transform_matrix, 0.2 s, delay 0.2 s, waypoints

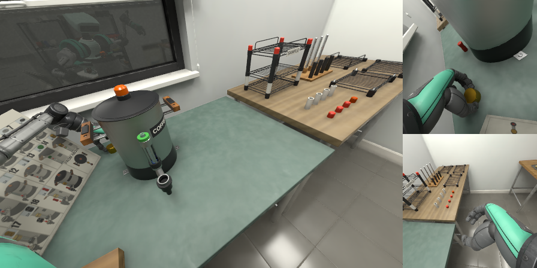R 499 -320 1090, 44 47 -77, 64 -76 -11, 34, tips 15 22 124, 24 71 125, 6 72 125, -10 40 66, -21 39 60. L 499 602 765, -6 4 -100, -78 62 7, 34, tips 15 -20 124, 24 -68 125, 6 -70 125, -10 -40 66, -21 -39 60. Base. Head 20 24. Camera 208 32 1180, 71 31 -63, 33 -94 -9
right matrix: 0.637 0.636 0.435 0.499 0.439 -0.764 0.473 -0.320 0.633 -0.110 -0.766 1.090; gripper: 0.034; thumb: 0.015 0.022 0.124; index: 0.024 0.071 0.125; middle: 0.006 0.072 0.125; ring: -0.010 0.040 0.066; little: -0.021 0.039 0.060
left matrix: -0.626 -0.778 -0.057 0.499 -0.780 0.624 0.044 0.602 0.001 0.072 -0.997 0.765; gripper: 0.034; thumb: 0.015 -0.020 0.124; index: 0.024 -0.068 0.125; middle: 0.006 -0.070 0.125; ring: -0.010 -0.040 0.066; little: -0.021 -0.039 0.060
base: 0.000 0.000 0.000
head: 0.348 0.426

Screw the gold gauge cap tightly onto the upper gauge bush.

right matrix: 0.636 0.643 0.426 0.500 0.439 -0.756 0.485 -0.320 0.634 -0.121 -0.764 1.090
left matrix: -0.626 -0.778 -0.057 0.499 -0.780 0.624 0.045 0.602 0.001 0.072 -0.997 0.766; gripper: 0.017; thumb: 0.016 -0.032 0.122; index: 0.023 -0.063 0.124; middle: 0.006 -0.064 0.124; ring: -0.010 -0.040 0.061; little: -0.020 -0.040 0.055
base: 0.000 0.001 -0.001
head: 0.330 0.435
